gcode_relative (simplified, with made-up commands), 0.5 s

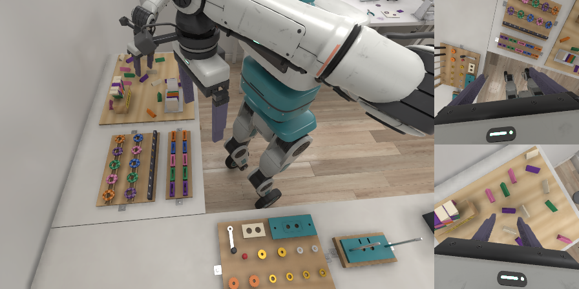R 424 -449 936, 14 -31 -94, -91 -42 0, 61. L 423 123 1168, 0 0 -100, 0 -100 0, 128. Base. Camera 569 419 1532, -30 -47 -83, -86 52 2

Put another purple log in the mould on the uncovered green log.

T1 G91 G1 X6.8 Y-28.4 Z-23.3 A-2.2 B-0.9 C5.5 S61.5
